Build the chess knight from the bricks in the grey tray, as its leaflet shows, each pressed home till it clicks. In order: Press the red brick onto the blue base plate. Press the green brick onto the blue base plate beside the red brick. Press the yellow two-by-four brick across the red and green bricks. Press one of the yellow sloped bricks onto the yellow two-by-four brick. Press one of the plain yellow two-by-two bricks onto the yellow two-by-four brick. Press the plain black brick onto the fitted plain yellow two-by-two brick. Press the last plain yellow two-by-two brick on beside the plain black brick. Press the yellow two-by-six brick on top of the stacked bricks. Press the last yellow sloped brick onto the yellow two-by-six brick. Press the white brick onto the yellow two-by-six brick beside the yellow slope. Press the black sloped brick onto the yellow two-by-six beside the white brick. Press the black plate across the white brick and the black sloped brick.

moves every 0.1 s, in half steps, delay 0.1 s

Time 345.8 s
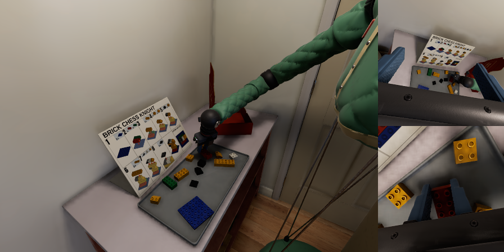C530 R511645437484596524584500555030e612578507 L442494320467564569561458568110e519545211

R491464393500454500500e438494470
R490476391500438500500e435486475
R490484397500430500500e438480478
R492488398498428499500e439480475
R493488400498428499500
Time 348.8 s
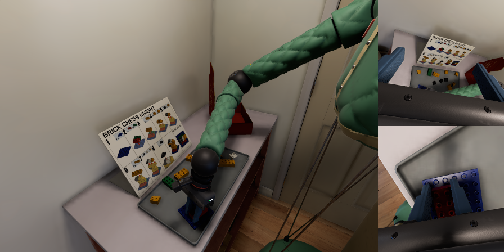C530 R497648347478596482436500577030e562568468 L442494320467564569561458568110e518544211

R504498499
hold
R502498501
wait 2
R502498499
R502500499
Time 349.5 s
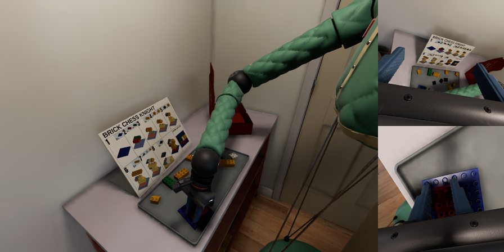C530 R497648347478596482436500577030e562568468 L442494320467564569561458568110e518544211

R502502499
hold
hold
R502496501
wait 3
R504498499500500500511
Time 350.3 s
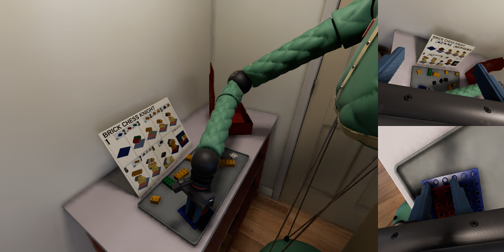C530 R497648347478596482436500577030e562568468 L442494320467564569561458568110e518544211

hold
hold
hold
R502496501
R505496505
R513498509
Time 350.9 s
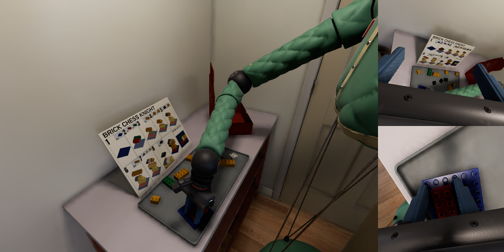C530 R497648347478596482436500577041e562568469 L442494320467564569561458567110e518544211

R521498515
R526498520
R524498520
R521498515
R513496511
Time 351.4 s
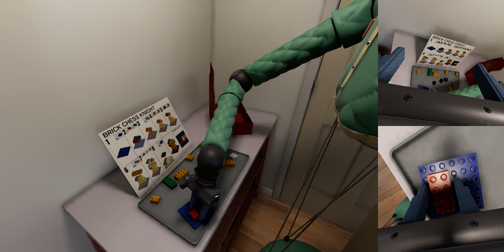C530 R503649351478596482436500577041e565568474 L442494320467564569561458568110e518544211

R508496506
hold
R504498499500500500460
hold
hold
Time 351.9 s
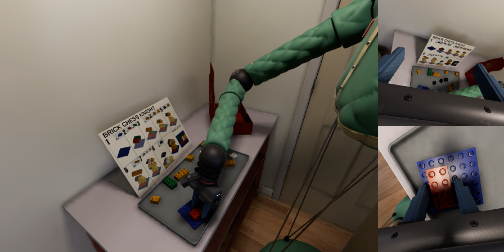C530 R503649352478596482436500577031e566568474 L442494320467564569561458567110e518544211

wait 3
R502502501
R502506501
R502512501
R501516502
R501520502
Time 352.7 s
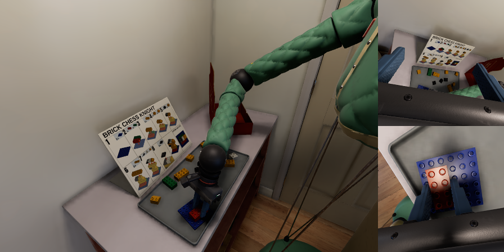C530 R503649352477596482436500577030e566568474 L442494320467564569561458567110e518544211

R500522500
hold
hold
R502510501
R502500501499502498511
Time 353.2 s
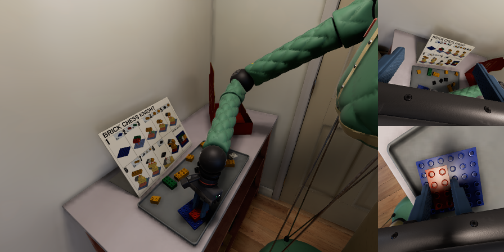C530 R503649352477596482436499577030e566568474 L442494320467564569561458567110e518544211

R502498501
hold
R504496501500500500500
R506490500e500504494
R504474501
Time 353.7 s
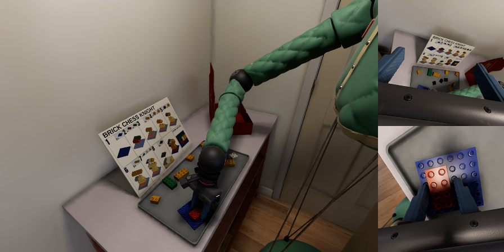C530 R503649352477596482437500578041e566568474 L442494320467564569561458568110e518544211

R499456504500504500500
R483452521501524498500
R472460535503546495540
R471472537503562495540e507520488
R474482534503570495540e511532478
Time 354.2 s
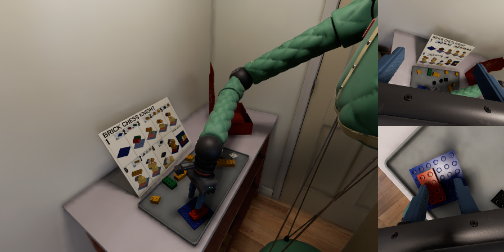C530 R498639358476597490462500593056e566568475 L442494320467564569561458567110e518544211

R481490530503572495526e509534473
R483490528500572494500e506532469
R485492527500570494500e507532467
R483492528500570494500e507532467
R482492526498570494500e509532464
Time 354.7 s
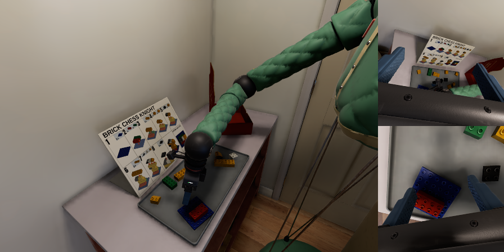C530 R493638365481598506528500596082e570577469 L442494320467564569561458568110e518544211

R484492525496572495500e509532464
R486494525496570495500e509530464
R486496525497570497500e505526467
R484494523497570497500e488500480
R484494523495572497500e489498482
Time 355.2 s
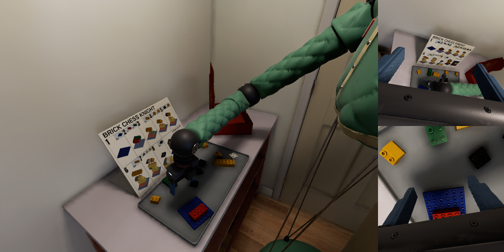C530 R488637372492599511581500558082e573583464 L442494320467564569561458568110e518544211

R482494524493572498500e489496489
R486498523493572498500e491498490
R484496523494570500500
R483496521494570500500
R483498521494570502500e495502491
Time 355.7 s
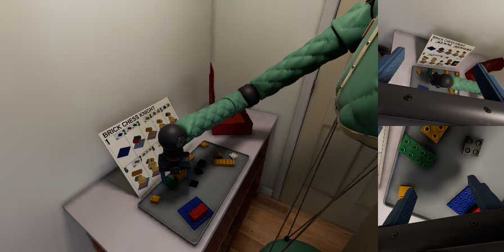C530 R482636378501600507600499495082e574585462 L442494320467564569561458568110e518544211

R481498520495570504500e495498495
R476500525493570504500
R476502527493566504500
R475504530495554504500
R475508530499538502500
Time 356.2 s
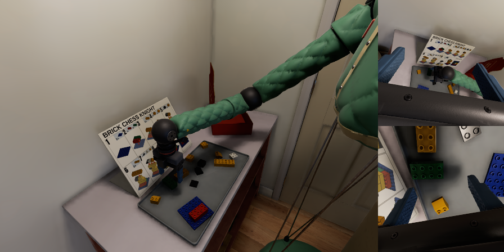C530 R475637385501600501579500439082e576588461 L442494320467564569561458568110e518544211

R483510521499522502500
R489510513501510502500
R497506505500502500500
hold
hold
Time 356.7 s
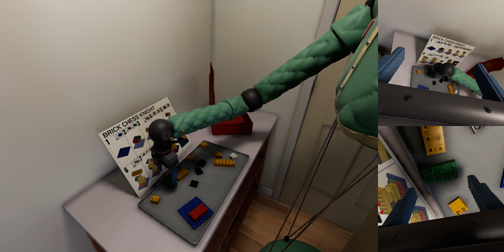C530 R472640388501600500572500431082e576589460 L442494320467564569561458568110e518544211

R505516505501500502500
R508534508e506512486
R510540507
R507534504
R507524502
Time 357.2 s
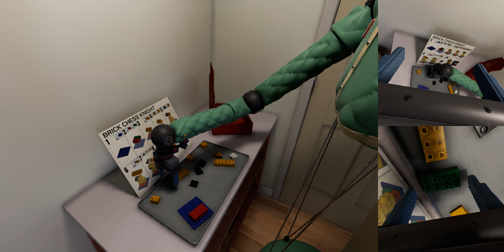C530 R474648389500600500572500431082e579591460 L442494320467564569561458568110e518544211

R505514503500500500460
R503506503500500500460
R502500501500500500460
R502500501500500500490
R502500501500500500490
R502500501500500500490
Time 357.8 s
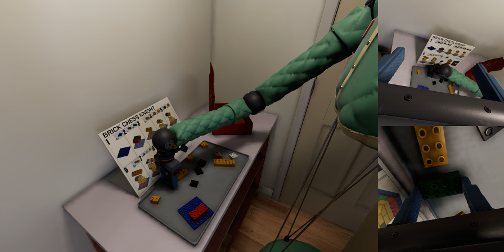C530 R474650389500600500572500431062e580592459 L442494320467564569561458567110e518544211

hold
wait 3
R509476493
R516454483500494500500
R528448467500470500500
R541458453500446500500e482482503
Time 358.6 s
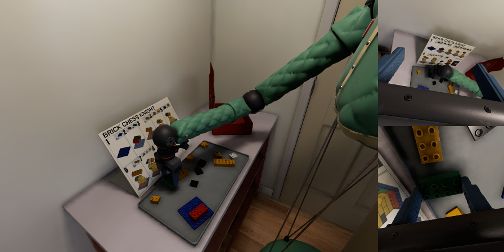C530 R477644385500600500578500438062e579590461 L442494320467564569561458568110e518544211

R542470449500432500500e480480502
R537478454500428500500e476476503
R534484459499428498500e474474503
R535490461499430498500
R534492459500430500500
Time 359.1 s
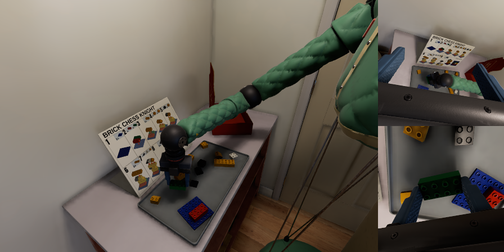C530 R486639373500600501600500498062e574584465 L442494320467564569561458567110e518544211

R534494459500430500500
R534494459499432498500e475478492
R534498459499434498500
R534504459500446500500
R533508464498462501500
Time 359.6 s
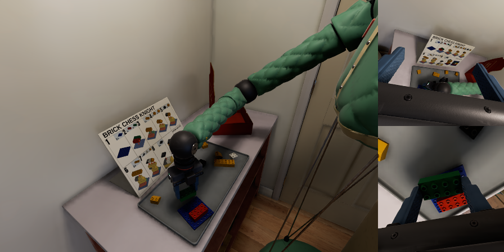C530 R495639362500600501583500556062e568578465 L442494320467564569561458568110e518544211

R524510475498478501500
R513508486
R505504495500498500500
R504500499
hold
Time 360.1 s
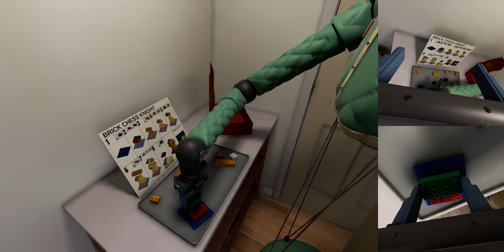C530 R498641358499600500577500564062e568578464 L442494320467564569561458568110e518544211

hold
R502508501
R502518501
R504520499
R504516499
R504512499
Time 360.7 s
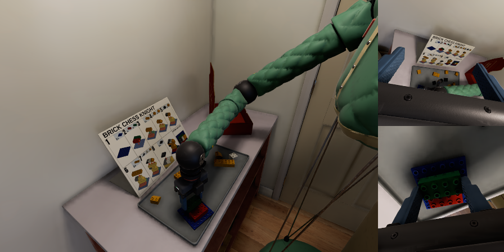C530 R498645358500600500577500564062e569579463 L442494320467564569561458568110e518544211

R504508499
R504504499e500508485
R504504501
R502504501
R502502501
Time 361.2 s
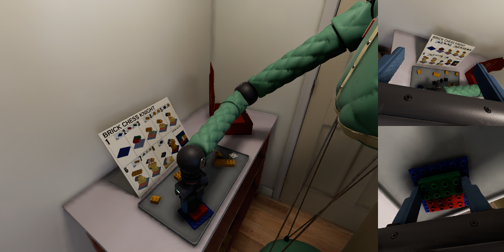C530 R498648358500600500577500564062e570581462 L442494320467564569561458567110e518544211

hold
R502502499
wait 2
R502508501
R501516502
R500522500
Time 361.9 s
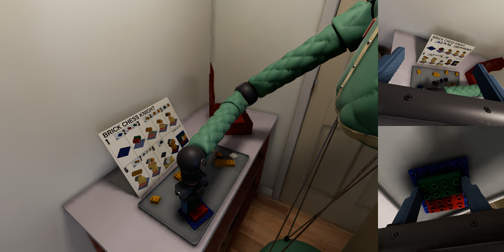C530 R498648358500600500577500564062e570581462 L442494320467564569561458567110e518544211

R500524500
R502524501
R502524501
hold
hold
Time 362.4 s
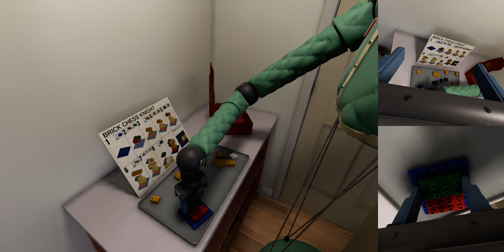C530 R498649358500600500577500564062e569581461 L442494320467564569561458567110e518544211

R503512503
R505502503500500500511
R505498503
hold
hold
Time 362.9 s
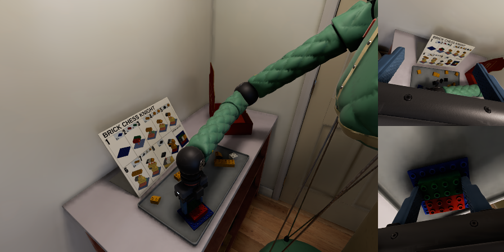C530 R498649358500600500577500564073e569581462 L441494320467564569561458568110e518544211

R505492503
R502472514
R497454532503500503509
R487450572511498511500e495468543
R480458607521494517500e498458561
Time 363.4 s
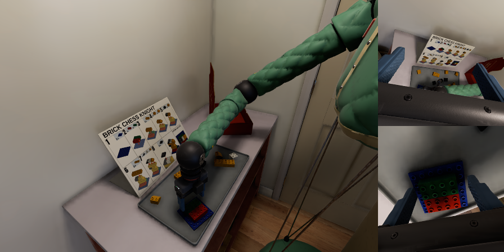C530 R497643363498600502577500564082e569576469 L442494320467564570561458567110e518544211

R476474623524494520500e502452566
R476484621525494522500e505454561
R482498600519494517500e509468547
R487508572513496511500
R491512544
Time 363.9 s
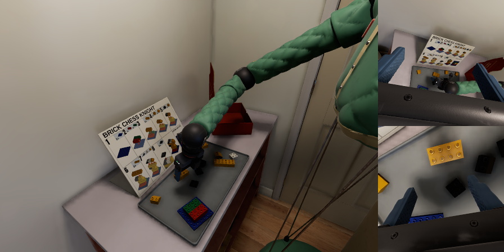C530 R491639392480596521573500568082e572566485 L442494320467564569561458568110e519544211

R496512522
R502506508
hold
hold
R502498499
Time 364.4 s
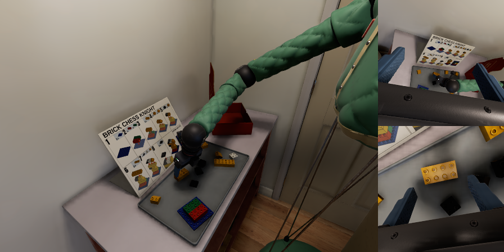C530 R490641397479595523573500569082e573566486 L442494320467564570561458567110e518544211

R501502502
R496518507
R489534513
R488540516
R488536516
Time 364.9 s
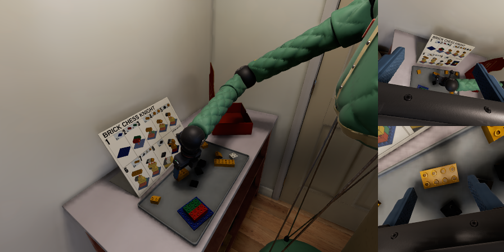C530 R488646399479595523573500568082e574568485 L442494320467564569561458568110e518544211

R493526510
R496512507501500502460
R499504504501500502460
R502500501500500500460
R502500499500500500490
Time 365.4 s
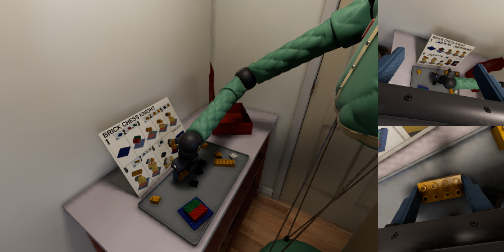C530 R486652401479595523573500569062e574569485 L442494320467564569561458568110e519544211

R502500499500500500490
R502500501500500500490
hold
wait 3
R506476492
R510454476e489496489
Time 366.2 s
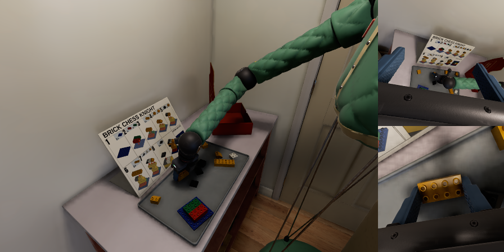C530 R486650400479595523573500569062e574568485 L442494320467564569561458568110e518544211

R519444443500502500500
R533450410
R538462392500504500500
R538474383500506500500
R537486388500506500500e470530415
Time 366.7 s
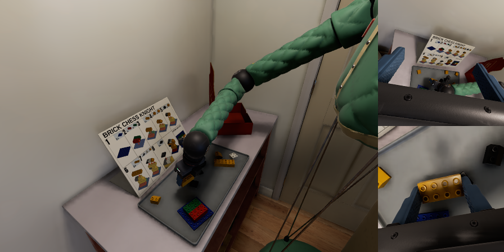C530 R493640377479595524575500566062e567570473 L442494319467564570561458567110e519545211

R538492390500506500500e462514417
R532500412e456490433
R522504438e467490447
R516512462
R511512480
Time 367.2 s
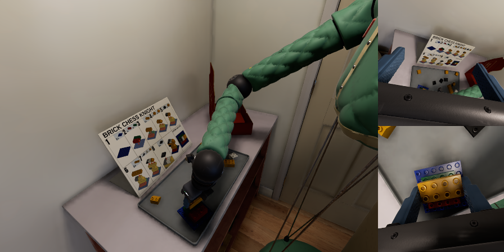C530 R500641356480595524577499564062e560572458 L442494320467564569561458567110e518544211

R505504495
hold
hold
hold
R500506500
R499514498
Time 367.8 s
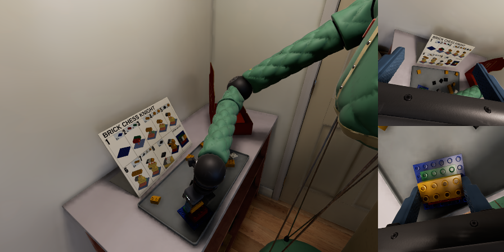C530 R500642355480595524577500564062e560572457 L442494320467564569561458568110e518544211

R501512498
R502506499
R502504501
R502504501
hold
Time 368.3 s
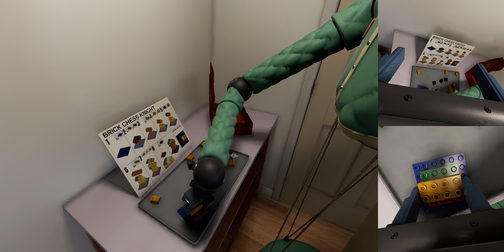C530 R500644355480595524577500564062e560573456 L442494320467564569561458568110e518544211

hold
R503500503
R503496503500502500500
R503494503
R504496501
R504498499
